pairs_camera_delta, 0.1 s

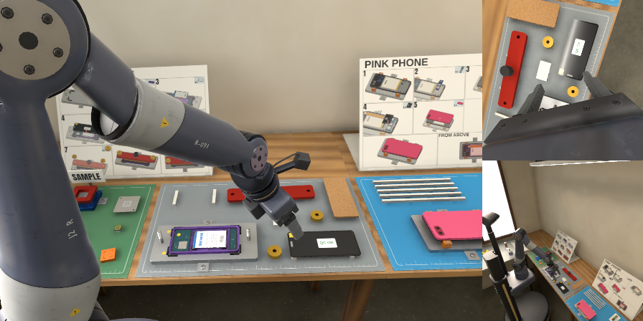R 86 120 692, 39 59 71, 52 49 -70, 80. Base. Camera 596, -4 -80 -60

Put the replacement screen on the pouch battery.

position x=+27 y=+2 z=-1 rotation rx=+0.3 ry=+7.5 rz=+5.3 | base forward=+0 left=+0 turn_left=+0.0
